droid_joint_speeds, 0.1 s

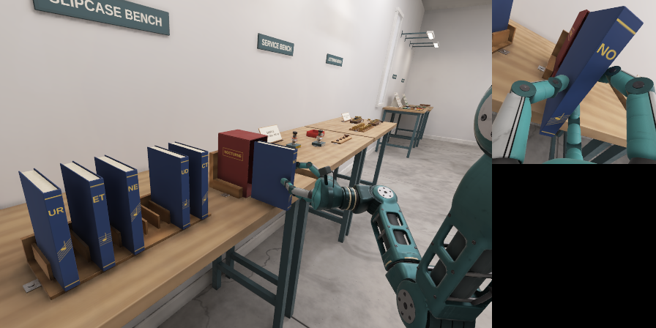R joints 79 4 112 92 -92 25, 377 -343 101, 89 -45 2, -45 -89 0, 43, tips 0 -16 152, 32 18 154, -32 18 154. Torso joints 580. Base. Camera 336 354 377, 23 -92 -32, -97 -26 5

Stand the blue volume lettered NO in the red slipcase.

[-0.10, 0.03, -0.04, -0.04, 0.09, -0.02, 0.81, 0.000, 0.000, 0.000, 0.000, 0.000, 0.000, 0.000, 0.000, 0.000, 0.000, 0.000, 0.000, 0.00]
